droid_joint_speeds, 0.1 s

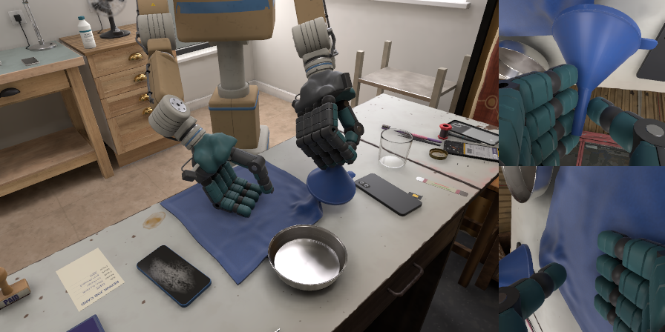R joints 55 -7 23 52 -55 101, 661 146 43, 18 72 -67, -16 -65 -74, 34, tips 0 -32 180, 43 28 183, 14 28 183, -14 28 183, -43 28 183. L joints 23 13 97 -4 -84 -45, 655 335 147, 58 24 -78, -58 79 -19, 8, tips 0 19 180, 43 -15 183, 14 -15 183, -14 -15 183, -43 -15 183. Torso joints 656. Camera 1304 229 550, -82 -12 -55, -10 99 -6

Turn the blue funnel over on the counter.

[0.00, 0.00, -0.01, 0.01, 0.00, -0.01, 0.74, 0.000, 0.000, 0.000, 0.000, 0.000, 0.000, 0.000, 0.000, 0.000, 0.000, 0.000, 0.000, 0.000, 0.000, 0.000, 0.21, 0.37, -0.15, 0.90, -0.58, 0.12, 1.00, 0.000, 0.000, 0.000, 0.000, 0.000, 0.000, 0.000, 0.000, 0.000, 0.000, 0.000, 0.000, 0.000, 0.000, 0.000, 0.000]
